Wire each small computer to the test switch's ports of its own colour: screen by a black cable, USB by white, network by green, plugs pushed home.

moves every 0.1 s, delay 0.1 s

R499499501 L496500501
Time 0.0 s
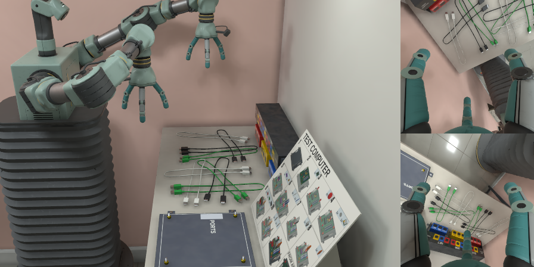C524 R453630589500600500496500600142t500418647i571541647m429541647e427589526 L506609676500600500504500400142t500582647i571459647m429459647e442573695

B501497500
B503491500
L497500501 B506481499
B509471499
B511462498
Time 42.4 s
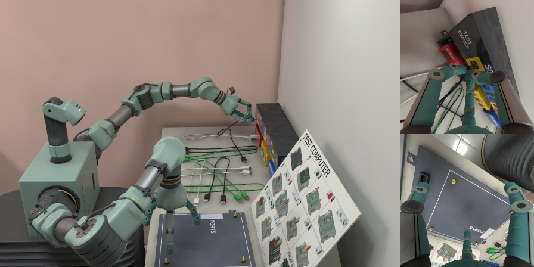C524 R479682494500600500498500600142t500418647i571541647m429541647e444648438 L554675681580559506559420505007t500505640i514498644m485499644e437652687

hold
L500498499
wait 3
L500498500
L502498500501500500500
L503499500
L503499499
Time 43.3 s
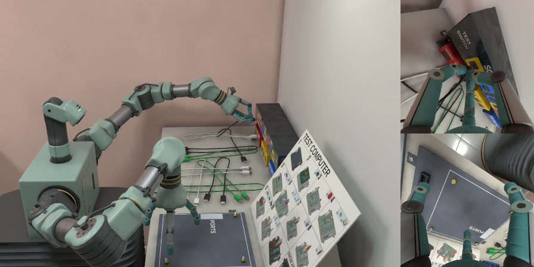C524 R479682494500600500498500600142t500418647i571541647m429541647e444648438 L554675681580559506559420505007t500505640i514498644m485499644e438652687

L503499499
L503498499
L503498500
L504499500
L504499500
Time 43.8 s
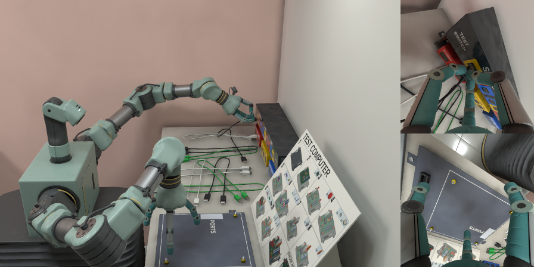C524 R479682494500600500498500600142t500418647i571541647m429541647e444648438 L556675681580559507559420504007t500505640i514498644m485499644e439652685

hold
hold
hold
L504499499
L506499499
L508500499
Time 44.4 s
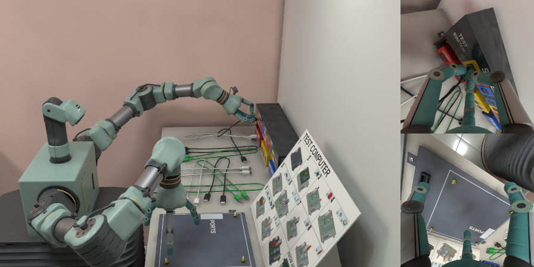C524 R479682494500600500498500600142t500418647i571541647m429541647e444648438 L556675681580559507559420504006t500505640i514498644m485499644e440652685

L509500499
L510500499
L510500499m529509482
Lm528509482
hold
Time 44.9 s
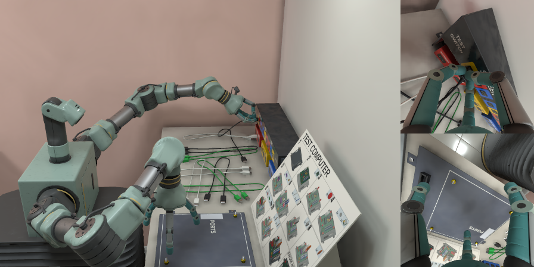C524 R479682494500600500498500600142t500418647i571541647m429541647e445648438 L558675681580560507560420505005t500503639i514496644m485498644e442652683

hold
L502501500t500496497i479509487m522509487
L497501500t500499499i492503497m508503497
L497501500t500501500i500500501m499500500
L498499500t500502500i501499500m499498500
L497495499t500502500i502499500m498498500
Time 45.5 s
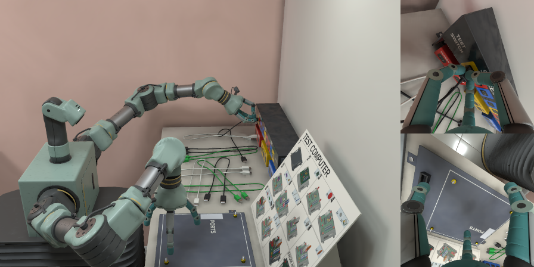C524 R480682494500600500498500600142t500418647i571541647m429541647e445648438 L558675681580559507559420504008t500504639i515496645m484498644e442652684

L493490499t500499500i499500499m501499500
L487485498t500505501i503498500m497497500
L482482496500502500500t500508503i503497500m497496501
L480485488500510500500t500508503i502496501m498497501
L482491480500520500500t500509504i501496501m499496501
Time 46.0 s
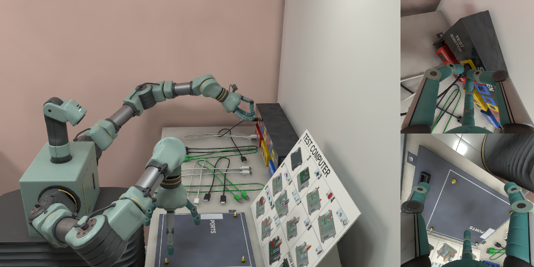C524 R480682494500600500498500600142t500418647i571541647m429541647e444648438 L555671681580559507559420504016t500510640i518494645m481495645e439651685

L483497472500529500500t500508504i501497501m500496501
L485500467499534500500t500507503i501498501
L485501465499536500500t500505502m499498501
L486503466499537500500i501499501
L487507468500538499500t500502501m499499501
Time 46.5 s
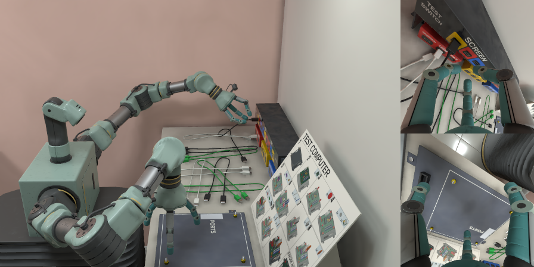C524 R479682494500600500498500600142t500418647i571541647m429541647e444648438 L548670670577560479557420484027t500521645i519489646m481490646e435655689

L489512470500538499500
L491520474500538499500m500499500
L492526477500537500500
L494529482500535500500
L496527486500531500500
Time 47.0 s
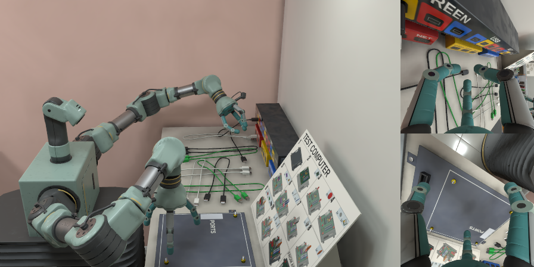C524 R479682494500600500498500600142t500418647i571541647m429541647e444648438 L542677656551559438538420454030t500523647i520489647m480489647e444660684

L498524487500523499500
L499521486500514499500
L500516487500507499500
L500511490
L500506493
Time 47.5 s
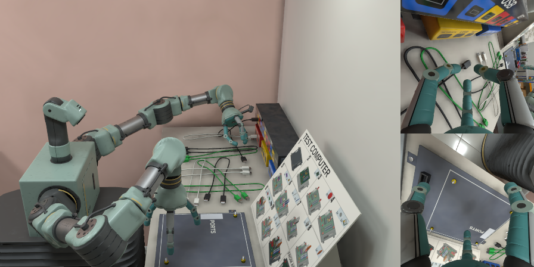C524 R480682494500600500498500600142t500418647i571541647m429541647e444648438 L542688649529559425521419445030t500523647i520489647m480488646e458664673

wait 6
L498499500
hold
hold
hold
L499502490
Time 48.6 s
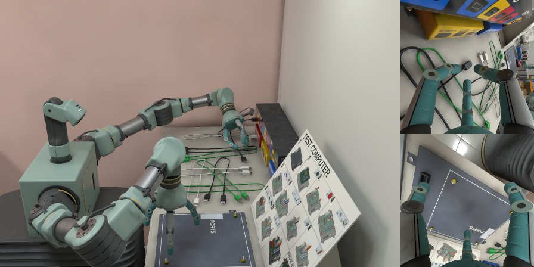C524 R479682494500600500498500600142t500418647i571541647m429541647e444648438 L542690648529559424521419445030t500523647i520489647m480488646e458665673

L500505481
L501509472
L502511471
L502512476
L502512485e502506498
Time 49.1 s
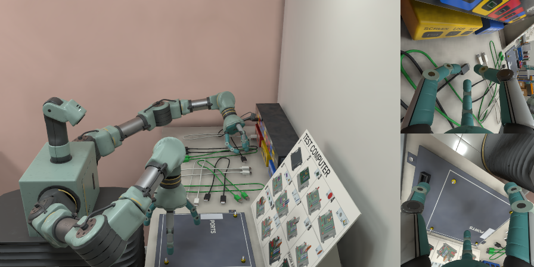C524 R479682494500600500498500600142t500418647i571541647m429541647e444648438 L543693641529559425521419445030t500523647i520489647m480488646e456667675

L500513493e504504498
L499512496t500496500i497502500m503502500
L499508498t500494498i492504497m507504497
L499504499t500497500i497501500m502501500
Lt500494498i492503497m508503497
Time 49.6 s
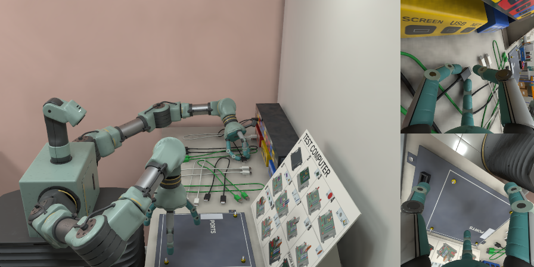C524 R479682494500600500498500600142t500418647i571541647m429541647e444648438 L543698636529559424521419445023t500520646i517491646m483491646e456669676

L499502499t500488495i484507492m516507492
Lt500487494i483508491m517508491
Lt500487492i478510486m523510486
Lt500490493i475509483m526509483
Li474509483
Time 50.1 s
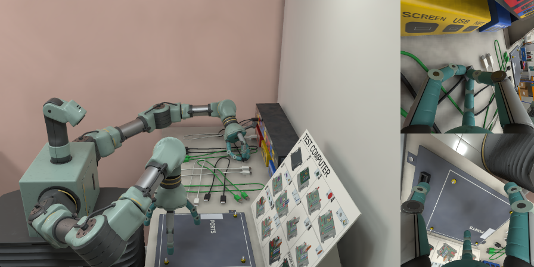C524 R480682494500600500498500600142t500418647i571541647m429541647e444648438 L544700636529559425521419445009t500507641i514497644m485497644e456670676

L498497500t500492495m526508483
L499495500t500493496i475508484
L499492500
L499487499
L498484499
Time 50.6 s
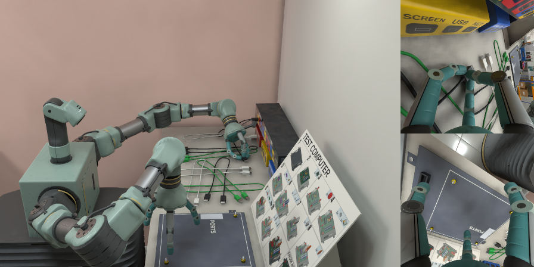C524 R479682494500600500498500600142t500418647i571541647m429541647e444648438 L544699637529559424521419445007t500506640i514498643m485498644e456669676

L498480499m527507483
L498480499
L499484499
hold
Li474507484
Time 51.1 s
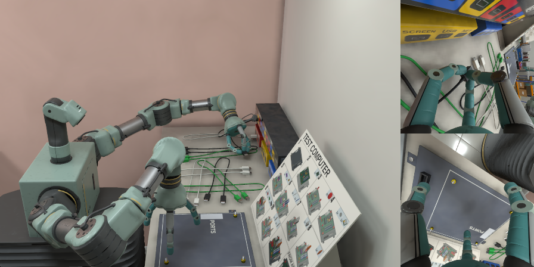C524 R479682494500600500498500600142t500418647i571541647m429541647e444648438 L544692637529559425521419445007t500506640i514498643m485498644e457666675

hold
hold
L499499501500494500500
L499499503500487500500
L499498507500478501500
L500498509500471500500m528506482
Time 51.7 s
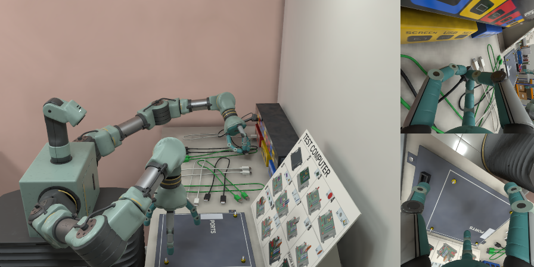C524 R480682494500600500498500600142t500418647i571541647m429541647e444648438 L544691637533559426524419446007t500506640i514498643m485498644e454666677

L501498509500466500500
L501498508500464500500
L501497507500465500500e476482513
L501497507500467500500e482476506
L502498507500468500500
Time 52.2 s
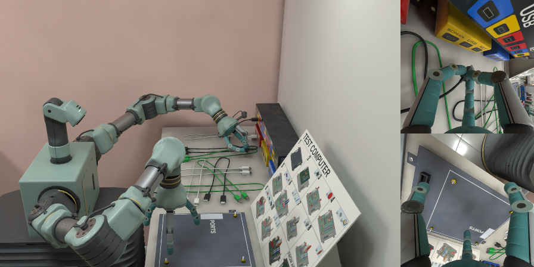C524 R479682494500600500498500600142t500418647i571541647m429541647e444648438 L545691641560560447545420460007t500506640i514498643m485498644e440663688

L502499506499469500500e497481496
L502499504499469500500e504487493
L503499504500469500500i473506483e510491490
L504498505500468500500t500494497
L505498505500472499500
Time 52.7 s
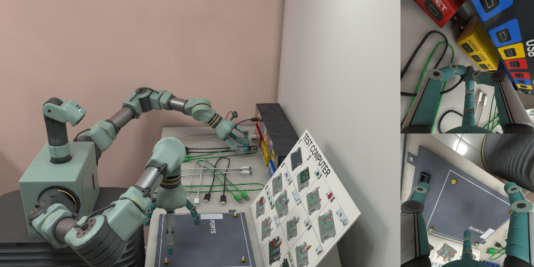C524 R479682494500600500498500600142t500418647i571541647m429541647e444648438 L547692645578560483559420488007t500506640i514498643m485498644e438655687

L506499505500477499500m529506482
L510504505500486500500
L515509506
L515511505
L512508502
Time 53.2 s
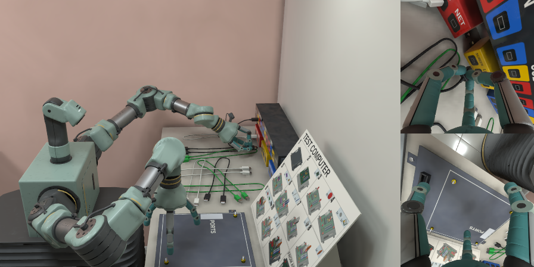C524 R479682494500600500498500600142t500418647i571541647m429541647e444648438 L551693648579560507560420506007t500506640i514497643m485497644e445652681

L506504500m529506481
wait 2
L499498500
hold
Lt500495497
hold
L499498500
L500498500
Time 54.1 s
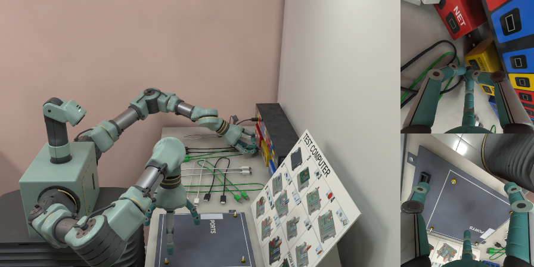C524 R479682494500600500498500600142t500418647i571541647m429541647e444648438 L555696648579560508560420506007t500506640i514497643m485497644e447654680

hold
Lm530506481
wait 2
L500498500m530506480
L501498500i472506482
L502498500
L503499500
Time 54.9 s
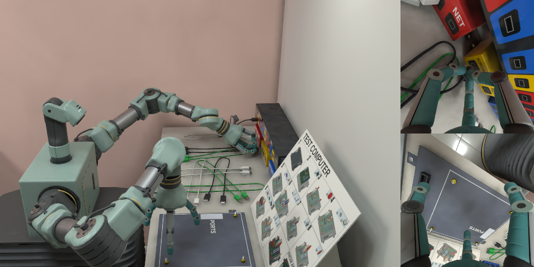C524 R479682494500600500498500600142t500418647i571541647m429541647e444648438 L555695649579560508560420506007t500506640i514497643m485497644e447654680

L503499500t500496497
L503499500
L504498500t500496498
L504498500
L504499500
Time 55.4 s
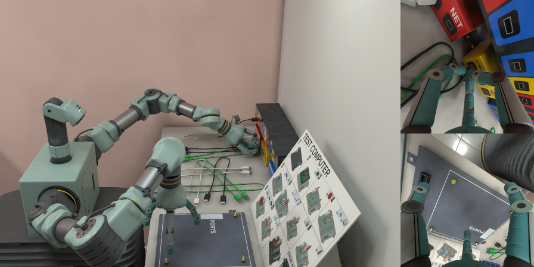C524 R479682494500600500498500600142t500418647i571541647m429541647e444648438 L557695649579560508560420506007t500506640i514497643m485497644e449654679

hold
hold
Li472506482m529506481
hold
hold
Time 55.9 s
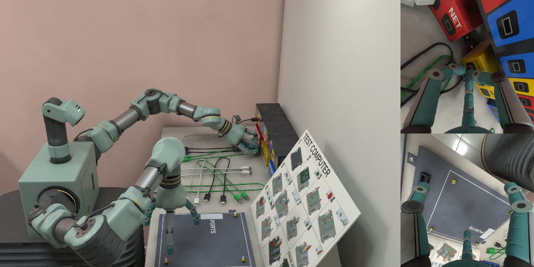C524 R479682494500600500498500600142t500418647i571541647m429541647e444648438 L557695649579561508560420506007t500505640i514497643m485497644e449654678

L504499501m530507480
L506499501i471506482
L508499501t500497498
L510499500i472505483
L511499500t500498499
L511500500
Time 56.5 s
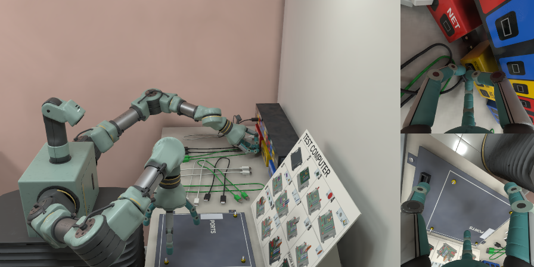C524 R479682494500600500498500600142t500418647i571541647m429541647e444648438 L558695649579561507560421506007t500505640i514496643m485496644e450654678

L509499501t500493496i475511484m525510484
Lt500494496
hold
L507500501
hold
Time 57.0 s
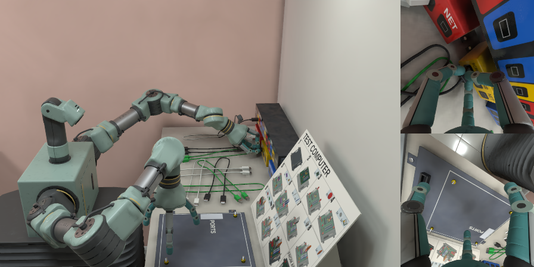C524 R479682494500600500498500600142t500418647i571541647m429541647e445648438 L559695649579561508561421506006t500503639i514495643m485495644e451655677

L506500501t500497498i481509489m520509489
L501500501t500499499i493503497m507503497
L496500501t500501500i500500501m499500500
L495500501t500502500i501499500m499499500
L496499500t500503500i502498500m498498500
L495495500i501498500
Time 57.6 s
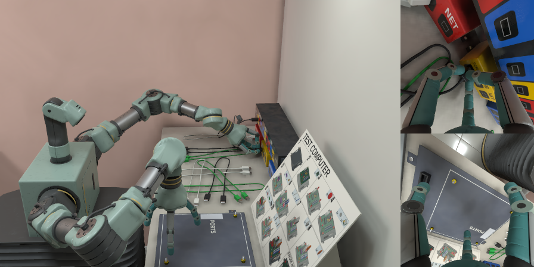C524 R480682494500600500498500600142t500418647i571541647m429541647e444648438 L559695649579560508560420506010t500506639i516495644m483495644e450655678

L493490500t500505501i503497501m497497501
L488485499t500511505i505495502m496495502
L482483497t500510506i501497502m500497502e491488503
L475485487t500508505
L470487475500501500500t500505503i499499501m502499501
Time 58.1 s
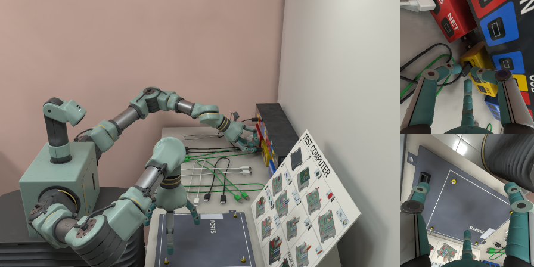C524 R479682494500600500498500600142t500418647i571541647m429541647e444648438 L554691648579560508560420506024t500517644i519490646m480490646e447652679

L466490463500502500500
L464493456t500502501
L463494453500502499500t500502500
L463494452500502499500
L465495455500502499500t500501500e504484487
